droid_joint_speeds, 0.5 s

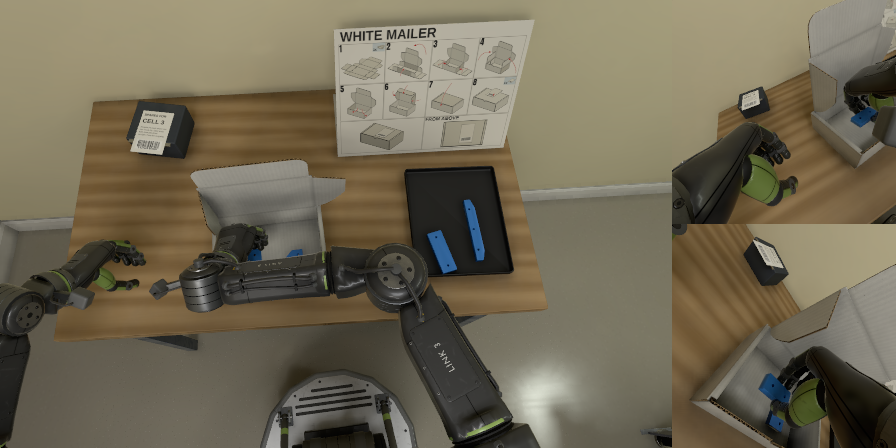R joints 87 -14 -95 74 50 -97 81, 480 134 97, 0 -27 -96, 100 1 0, 21, tips 15 28 124, 21 64 126, 4 64 125, -12 57 121, -28 60 109. L joints 21 70 -8 107 85 -67 16, 460 345 141, -5 -33 -94, -99 17 -1, 26, tips 15 -26 124, 21 -67 125, 4 -67 126, -12 -67 121, -27 -70 109. Torso joints 425. Base. Camera 208 -12 938, 35 -5 -93, -13 -99 0

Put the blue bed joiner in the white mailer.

[-0.38, -0.01, 0.01, -0.12, -0.37, 0.06, -0.04, 0.93, 0.000, 0.000, 0.000, 0.000, 0.000, 0.000, 0.000, 0.000, 0.000, 0.000, 0.000, 0.000, 0.000, 0.000, 0.000, 0.00, 0.00, 0.00, 0.00, 0.00, 0.00, 0.00, 0.73, 0.000, 0.000, 0.000, 0.000, 0.000, 0.000, 0.000, 0.000, 0.000, 0.000, 0.000, 0.000, 0.000, 0.000, 0.000, -0.001, 0.000, 0.000, 0.000]
